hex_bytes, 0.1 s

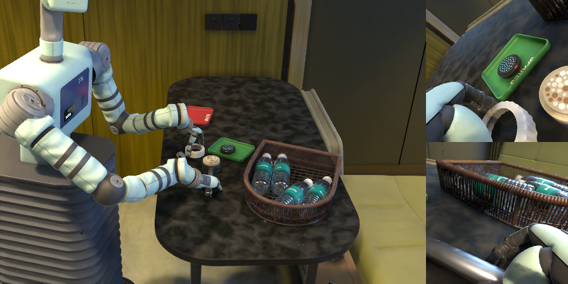R 16 1024 1550, 2 82 57, 100 0 -4, 19, tips 12 21 105, 19 53 105, 3 53 105. L -39 984 1755, 0 100 0, -54 0 -84, 66, tips 12 -2 105, 17 -81 107, 4 -80 106. Base. Camera 1041, 1 48 88, 100 -3 0

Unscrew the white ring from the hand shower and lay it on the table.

800800800800800800EC180079980D80A84280C8008288007F180488C8008008005E68067FA7ED7F57F57F1800800800800800800
